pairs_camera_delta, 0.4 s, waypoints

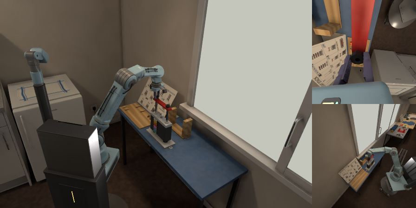R -3 -50 1623, -4 86 50, -59 39 -71, 28. Base. Camera 1108, 3 -86 -50

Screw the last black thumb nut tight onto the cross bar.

position x=-5 y=-5 z=+9 rotation rx=-2.2 ry=+41.3 rz=+23.6 grip=-28 | base forward=+0 left=+0 turn_left=+0.0
